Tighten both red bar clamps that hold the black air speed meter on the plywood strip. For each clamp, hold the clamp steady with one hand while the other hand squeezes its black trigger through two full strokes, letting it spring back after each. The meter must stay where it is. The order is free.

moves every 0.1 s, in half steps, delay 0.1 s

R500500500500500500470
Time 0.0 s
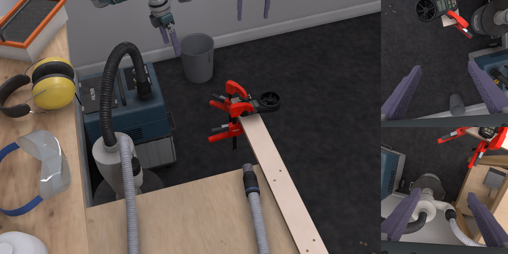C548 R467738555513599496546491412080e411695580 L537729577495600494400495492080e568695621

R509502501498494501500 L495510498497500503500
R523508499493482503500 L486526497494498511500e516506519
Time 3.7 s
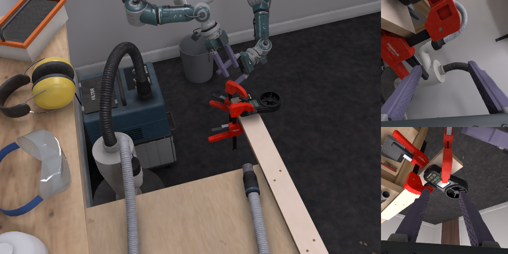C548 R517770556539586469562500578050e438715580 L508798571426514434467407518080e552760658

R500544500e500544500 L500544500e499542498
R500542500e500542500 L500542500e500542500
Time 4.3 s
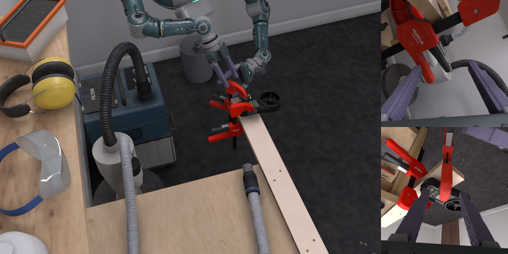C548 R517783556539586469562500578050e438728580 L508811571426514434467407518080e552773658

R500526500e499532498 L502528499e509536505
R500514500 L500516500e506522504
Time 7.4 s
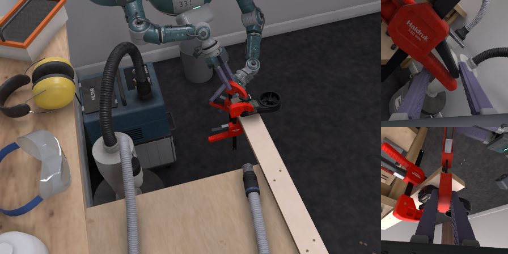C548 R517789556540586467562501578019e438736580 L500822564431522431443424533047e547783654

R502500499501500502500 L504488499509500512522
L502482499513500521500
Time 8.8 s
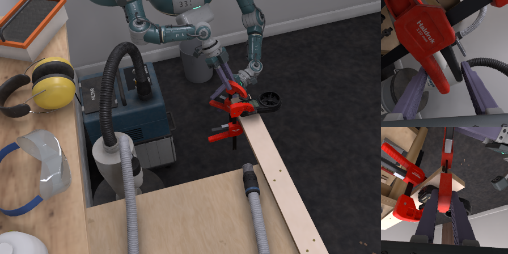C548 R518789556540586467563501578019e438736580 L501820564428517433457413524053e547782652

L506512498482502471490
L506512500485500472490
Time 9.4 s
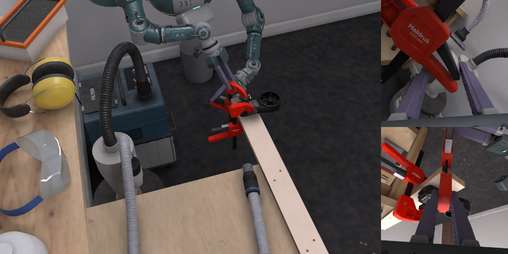C548 R517789556540586467563501578019e438736580 L501822563431522431443424533049e547783653

R502498499 L506508500496500491490
hold
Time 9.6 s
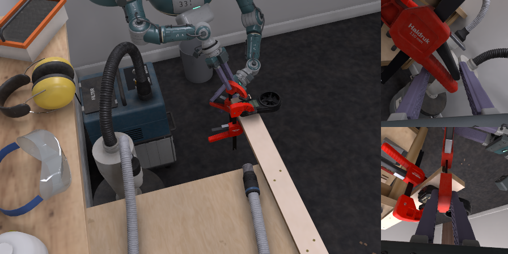C548 R517789556540586467563501578019e438736580 L501822563431521431443425533049e547783653

hold
hold
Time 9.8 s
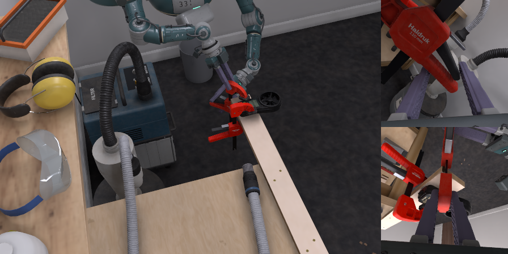C548 R517789556540586467563501578019e438736580 L501822563431521431443425533049e547783653

hold
R502498499 L501498502504502500511
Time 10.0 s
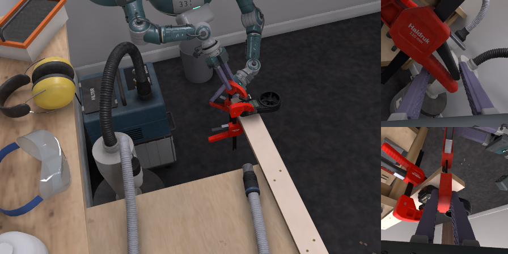C548 R517789556540586467563501578019e438736580 L501822563431521431443425533049e547783653

L497490503511502513520
L496486506516502524500
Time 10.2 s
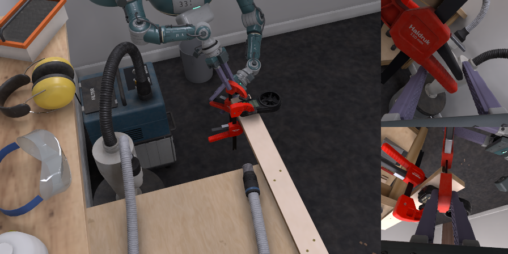C548 R517789556540586467563501578019e438736580 L501821563430521432445423532065e547783653

R502498499502500499510 L499488503517500528504
R502498499500500500509 L503488501520500529500
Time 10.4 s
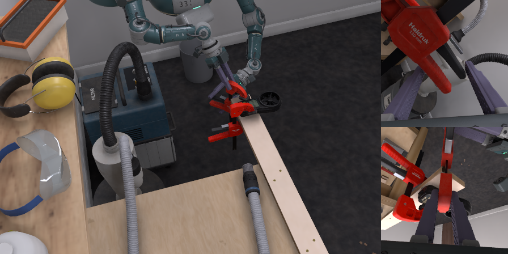C548 R517789556540586467563501578019e438736580 L500820564428518433453416527073e548782653

R502498499500500500515 L504486499517498528506
L506492498512498519500
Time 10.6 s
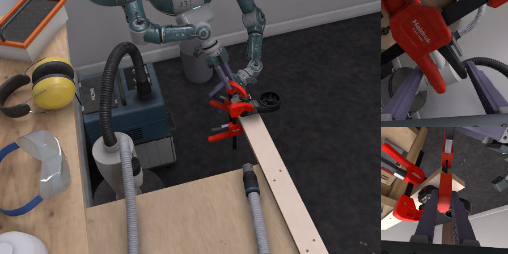C548 R518789556539586467563501578024e438736580 L500819564426516434462410521078e548782652

hold
hold
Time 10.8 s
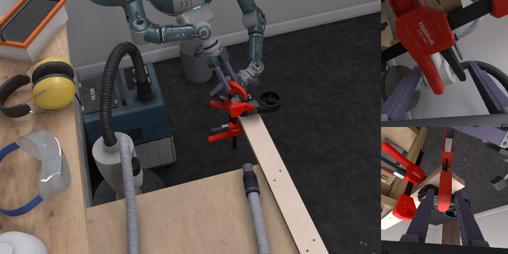C548 R518789556540586467563501578034e439735580 L501818564426514434467407518080e548782652

R497500503503500501540 L503498501
R485498512505500507540 L510496509
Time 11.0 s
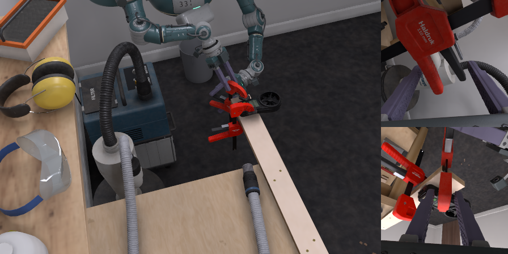C548 R518789556539586467563501578038e439735580 L501818564426513434467407518080e548782651

R470494523509500512537 L523496521
R456488535513500516500 L534494532
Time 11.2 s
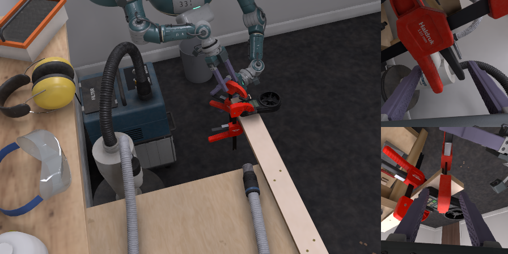C548 R516788557537588469563501578056e438735580 L502817565426513434467407518080e548782652

R447488540514500518500 L545488538499502498473
R456494526500496515500 L561464534494510485500
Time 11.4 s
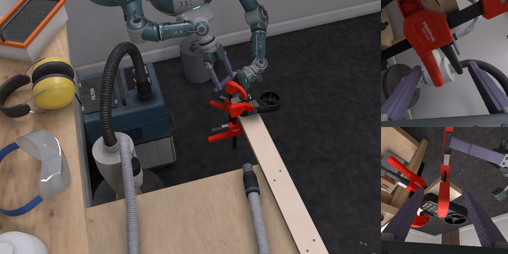C548 R511787561532591474562501578074e437733579 L506817569426514434467407518080e551781655

R471504507485492510500 L572438525488518470500
R480514487472488507500 L574418507483526457500
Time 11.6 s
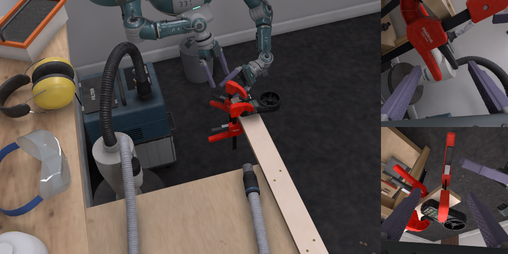C548 R506787564528592473561505579080e435732579 L513812572424517437462410522080e556778659

R482524475465486505500 L565412491482530453500
R482534466463484504500 L557412475482532449500
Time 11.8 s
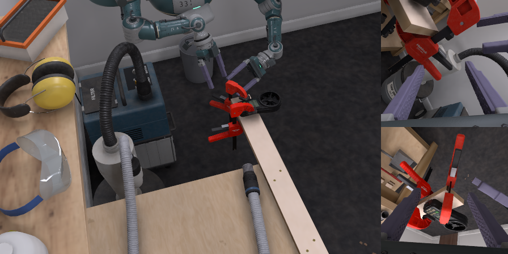C548 R505788562528589464557515581080e433732579 L520803572422526443450419531065e565771659

R483538462461484505500 L549416466481532447500
R483540457461484505500 L541420456479532446500
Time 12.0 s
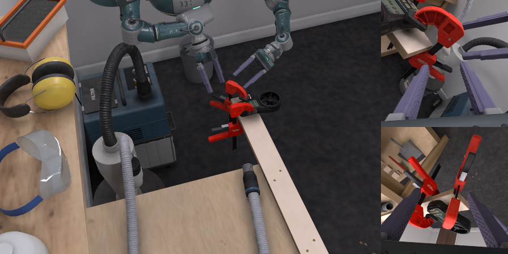C548 R503792558529584454552527581080e431734579 L526794570422538450440432543053e572763656

R483540457461484505500e484522502 L531426449479532448500
R484542455463484504500 L523430444479532448500
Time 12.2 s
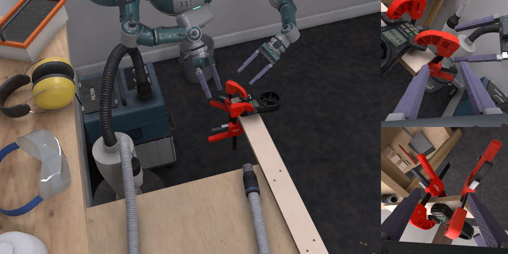C548 R501796554530577444547539579080e430737579 L530786565425549456434448555053e575757649

R486540454462484502500 L518436441479532448500
R486542454460484503500 L512444437479532446500
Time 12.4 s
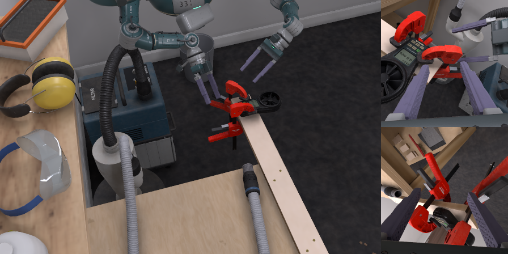C548 R499801549533569436542550576080e428739579 L532779559430560461433465565053e574752640

R487540456460484503500 L506452433479532446500
R489538455461484505500 L499464432479532446500
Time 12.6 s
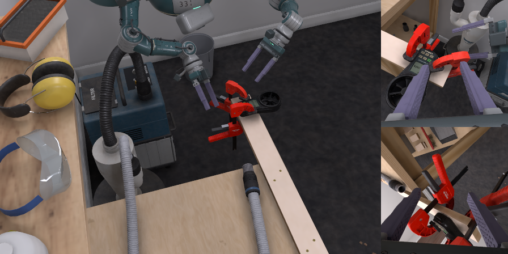C548 R498805544536560429537561570080e427744580 L533774553438570464436483575053e571747631

R489536455461484505500 L490474431479532446500
R492532458461484505500e507540517 L477494432479530446500
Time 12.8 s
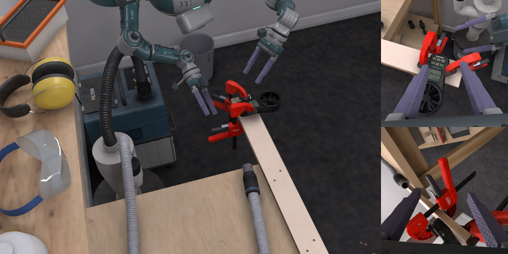C548 R497809539539550423532571563080e426748582 L533770545449578465444501583053e567741622

R496528463460484503500e512540519 L466514432479530446500
R500520472467486502500 L458538442482526453500
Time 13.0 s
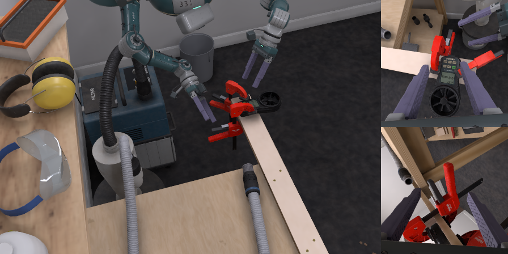C548 R496813535543540419527580554080e427753583 L530770538461585464456517588053e560736615

R502512482475490503500 L454556454486520465500
R503504490486494501500 L463562465493512481500
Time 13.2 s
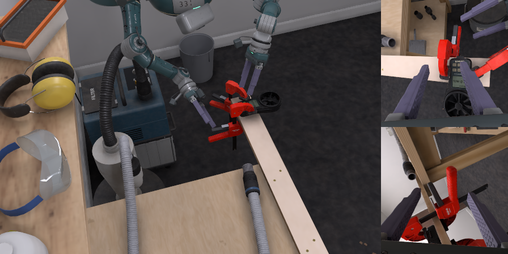C548 R496815532547531417524586546080e428756585 L526775533471588462467528590053e553734610

L474556472
L486544480498500501500
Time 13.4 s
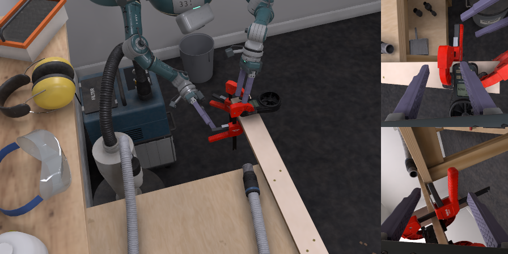C548 R496815532548527417523588542080e429758587 L523781529474589462472531591053e548735607

L490532487
L495518493
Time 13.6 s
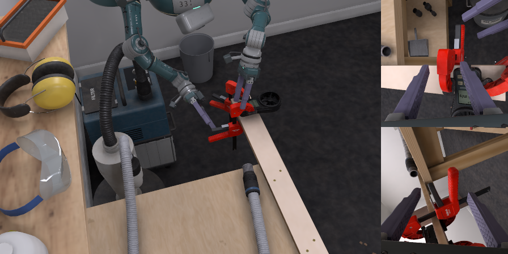C548 R496815532548527417523588542080e429758587 L521785528474589462472531591053e544736606

L499506496
hold
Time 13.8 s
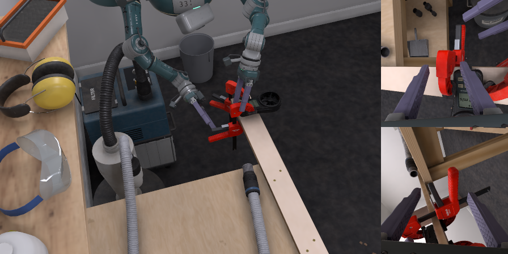C548 R496815532548528417523588542080e429758587 L521787527474589461472531591053e543737605

hold
hold
R509504484 L499496498499500498468
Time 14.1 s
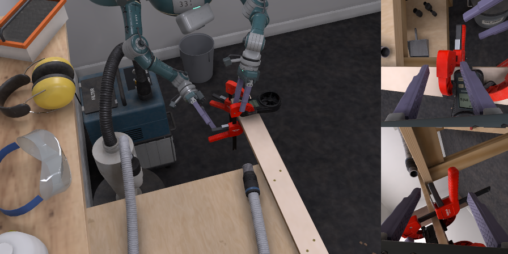C548 R496815532548528417523588542080e429758587 L521787527474588461472532591053e543737605

R517508467
R524512458 L499496498
